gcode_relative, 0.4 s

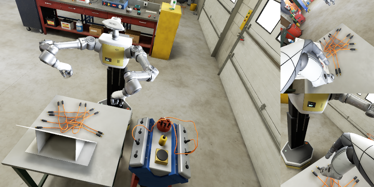R 540 -269 342, -14 -9 -99, -49 87 -1, 15, tips 15 29 134, 16 73 135, 7 47 80, -11 44 71. L 742 195 343, -3 3 -100, -1 100 3, 16, tips 15 -28 134, 17 -73 135, 7 -47 80, -11 -43 71. Base. Camera 1548 354 1200, -75 -1 -66, -14 98 14

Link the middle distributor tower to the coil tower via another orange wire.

T1 G91 G1 X0.2 Y1.5 Z0.3 A0.0 B0.0 C0.0 S14.5
T2 G91 G1 X0.2 Y1.6 Z-0.4 A0.0 B0.0 C0.0 S15.4
M100 (base) 1.1 -12.0 0.0
